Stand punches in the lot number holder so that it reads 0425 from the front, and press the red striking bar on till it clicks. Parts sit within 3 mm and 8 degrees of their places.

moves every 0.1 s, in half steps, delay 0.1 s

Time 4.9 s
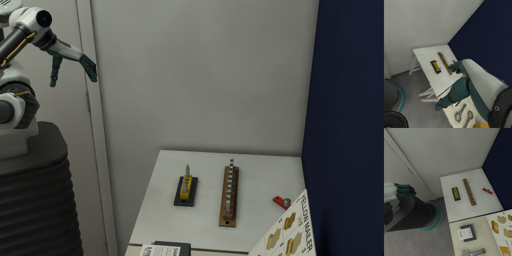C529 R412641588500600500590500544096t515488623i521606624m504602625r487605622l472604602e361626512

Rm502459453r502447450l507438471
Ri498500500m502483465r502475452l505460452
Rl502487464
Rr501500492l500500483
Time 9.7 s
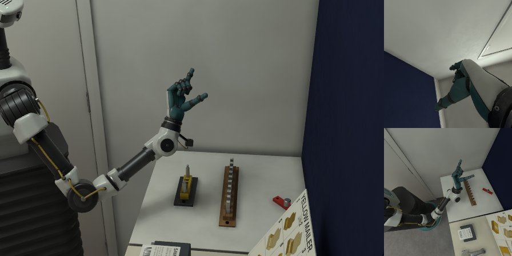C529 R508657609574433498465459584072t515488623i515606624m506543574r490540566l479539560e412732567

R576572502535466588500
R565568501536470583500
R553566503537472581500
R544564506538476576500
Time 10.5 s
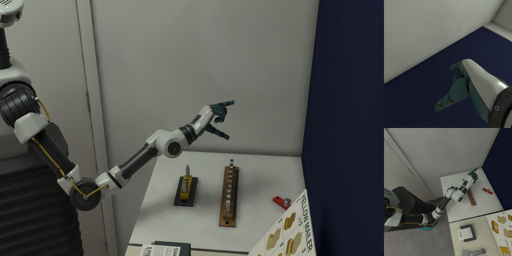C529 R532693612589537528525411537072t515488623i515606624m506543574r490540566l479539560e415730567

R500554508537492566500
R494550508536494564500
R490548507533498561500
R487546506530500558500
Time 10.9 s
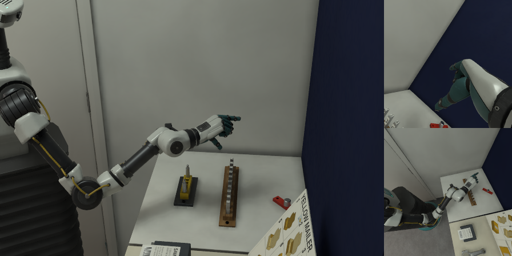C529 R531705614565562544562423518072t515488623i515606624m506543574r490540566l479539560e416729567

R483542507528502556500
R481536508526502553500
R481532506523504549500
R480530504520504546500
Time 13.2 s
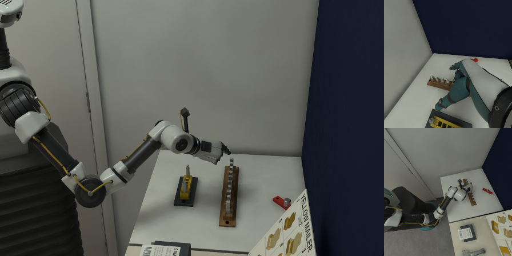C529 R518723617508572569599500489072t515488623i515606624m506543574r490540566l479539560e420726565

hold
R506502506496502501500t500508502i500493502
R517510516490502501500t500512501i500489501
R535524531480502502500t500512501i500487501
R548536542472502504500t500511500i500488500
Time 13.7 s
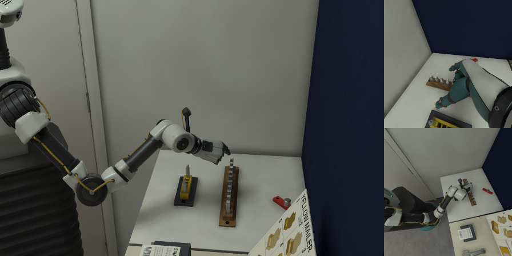C529 R520725618508575566599500488057t515497625i515596626m506543574r490540566l479539560e422726573

R560544553466504504500t500511500i500488500
R563548554464504505500t500511500i500488500
R552556547468504504500t500511500i500488500
R537560533475504501500t500510500i500488500
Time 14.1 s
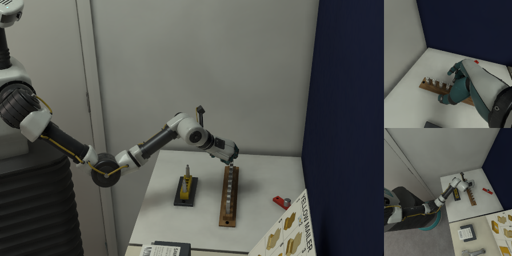C529 R531734626506586550599501487039t515509625i515582625m506543574r490540566l479539560e429720591

R520554517485504500500t500509500i500489500
R506534506t500509500i500495500
R498516501t500502499i500496499l500500499
R496504501499500498500t501514497i502483496m500500498r500500498l500500498
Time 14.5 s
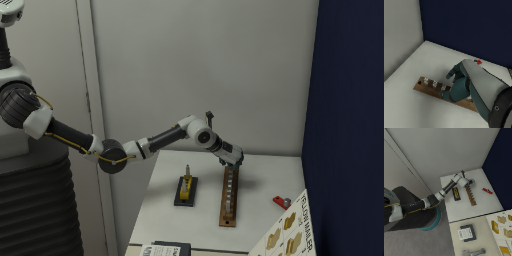C529 R537745630505591540599501485021t515520625i516570626m506543574r490540566l479539560e431716600

Rt500503499i500496499m500501500r501500500l500500499
Rt501517496i501486496m500500498r500500499l500500499
Rt499497501i498509502m500500501r500500501l500500501
R498502501t499499502i499502502
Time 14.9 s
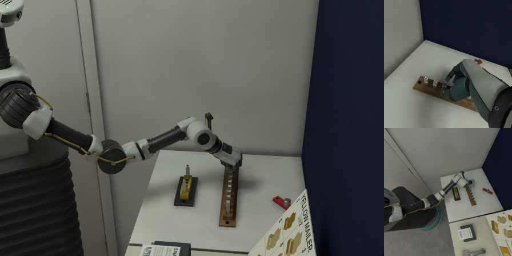C529 R536746631506591540599500485007t516530623i516560623m506544573r490540565l479539559e431716600

R498510499t499497503
R498516499t500503501i500498501
R498516499t500506500i500496500
R498510501t500507500i500495500
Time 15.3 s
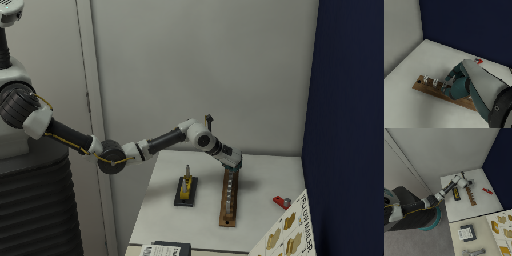C529 R537749630506591540599500485007t515531625i515562626m506544574r490540566l478539560e430717600

Ri501495500
R496498501t500501500
Rt501504498i501495498
Rt501509497i501492497m500500497r500500497l501500497
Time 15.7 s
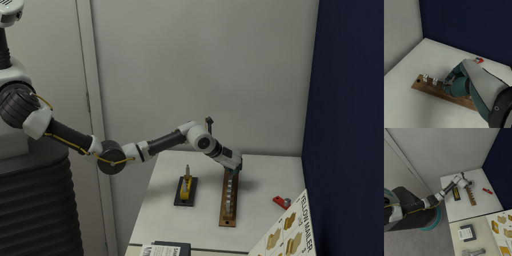C529 R537750630506591540599500485002t515534625i516558626m506544574r490540566l478539560e430717600

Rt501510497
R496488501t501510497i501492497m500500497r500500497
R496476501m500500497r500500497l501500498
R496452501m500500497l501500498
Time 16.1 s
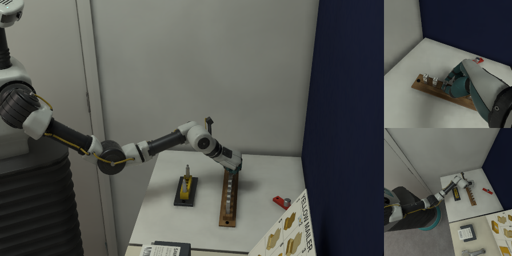C529 R536749630506591540599500485000t515535624i516558625m506544571r490540563l479539557e430717600

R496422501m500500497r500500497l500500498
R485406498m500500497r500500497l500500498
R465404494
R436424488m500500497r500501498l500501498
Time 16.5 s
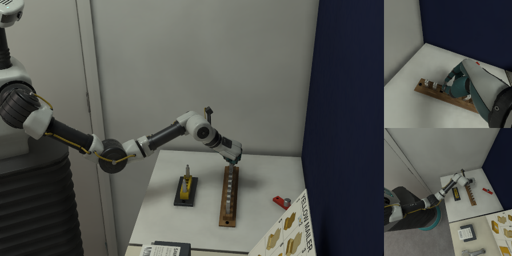C529 R535735630506591540599500485000t515536624i516558625m507544567r490540559l479539554e431716600

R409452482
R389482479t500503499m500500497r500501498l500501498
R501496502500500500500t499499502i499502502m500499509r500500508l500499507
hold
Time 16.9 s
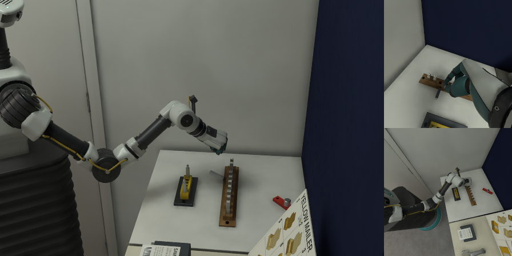C529 R518727626507591540599499484000t516541623i517553624m507544564r491541557l479540552e425724596

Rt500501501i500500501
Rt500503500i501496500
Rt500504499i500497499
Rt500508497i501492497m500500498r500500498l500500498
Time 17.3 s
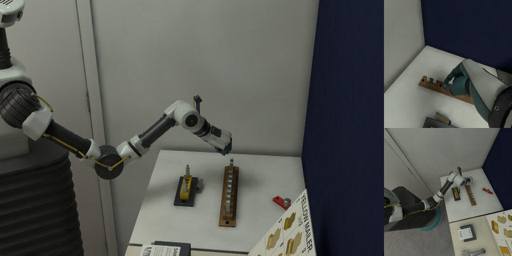C529 R527727628507591540599500485000t515541625i517554626m507543574r490540566l479539560e428720597

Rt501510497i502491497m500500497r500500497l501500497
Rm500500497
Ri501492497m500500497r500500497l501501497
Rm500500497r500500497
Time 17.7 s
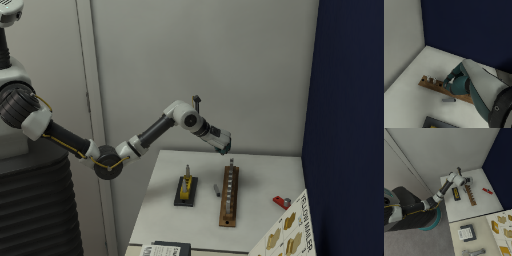C529 R526727628507591540599499484000t515542624i517553626m507543571r491540563l479539557e428720598

R498498501498500499500l500500498
R496504501487498500500t501502499i501498499m499500500r499500500l501500500
R494512500477494501500t500491500i499508500m500500504r500500502l501499502
R494516500469492501500t500483500i499515500m500500502r500498503l500499504
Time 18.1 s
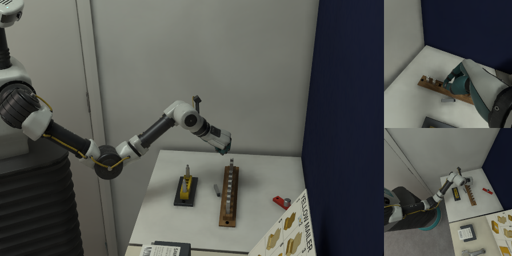C529 R526729628506593535599499485000t515542624i517554625m506543569r490540561l479540555e428720600

R494520500463492501500t500484500i499515500m500500502r500499503
R494522500461492502500t500489500i499510500m500500502l500500503
R492524500461490502500r500501501
R491522499461490502500m500500502r500501501l500500501
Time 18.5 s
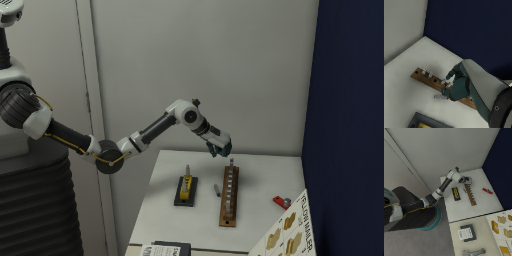C529 R525733627504599515600497491015t515526624i516568625m506543572r490539564l479539559e427719605

R492522500461492502500r500501501
R494522500461492502500
R493524498461492502500r500500501
R491528499461490502500
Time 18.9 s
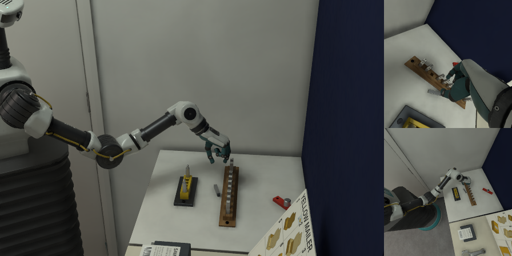C529 R524739625503599485600497499017t515524624i515570625m506543574r490540565l479539560e426717613

R491530499460490500500
R491536499463490501500
R493544498463492501500
R494558500469494501500
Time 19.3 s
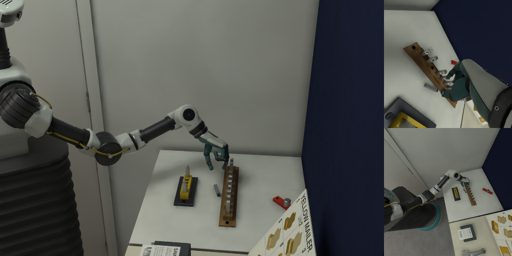C529 R523746624504591459600499506017t515524624i515570625m506543574r490540566l479539560e423718616

R494568500477494499500
R496560499487496500500
R496542501
R498516501
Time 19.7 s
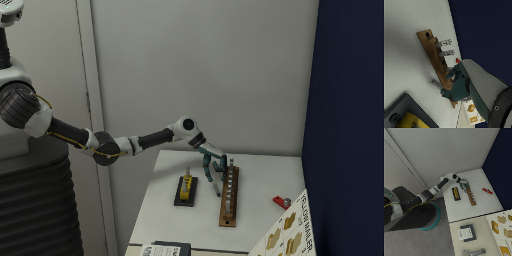C529 R523758623505585447600500510017t515524624i515570625m506543574r490540566l479539560e422719617

hold
R498496501
hold
hold
R494496502500496500500
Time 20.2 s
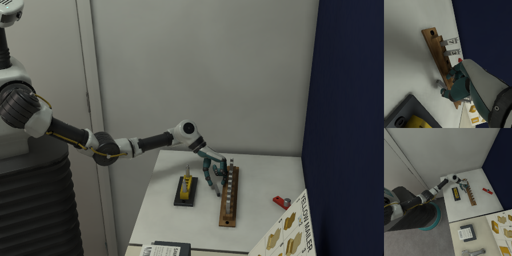C529 R523760623505585447600500510017t515524624i515570625m506543574r490540566l479539560e422719617

R490498501499492498500
R485500500499486498500
R485502500500486500500
R490504501
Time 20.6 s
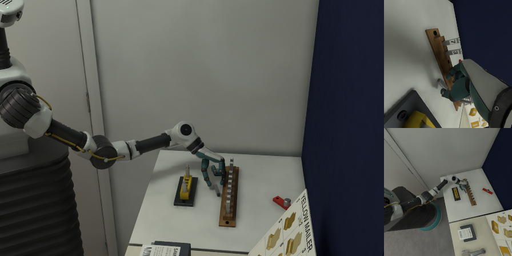C529 R521760623509585448599499516017t515524624i515570625m506543574r490540566l479539560e419722616

R496508499
R498510501
R498510501
R496508501
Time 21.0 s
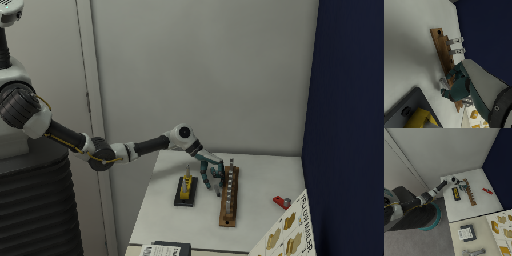C529 R521763623510585448598500518017t515524624i515570625m506543574r490540566l479539560e418723615

R496508501
hold
hold
R498500501t501503500i500499500
R498502501500498500500t501505500i500496500
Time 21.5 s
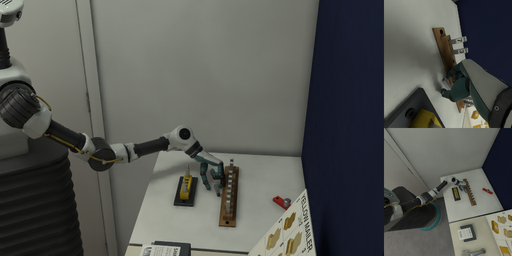C529 R521764623510585448598500518017t514524624i515570625m506543574r490540566l479539560e418723615

hold
Rt501505500i500496500
Rt501505500i500495500
Rt501505500i500495500
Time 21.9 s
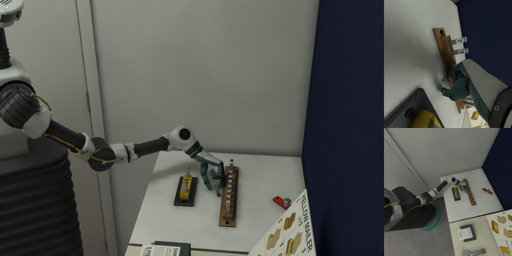C529 R521764623511585448598500519012t514528625i515567625m506543574r490540566l479539560e418723615

R496498499t501505500i501494500
R496492499t501505500i501493500
R496482499t501505500i501493500
R496474501t501505500i501493500
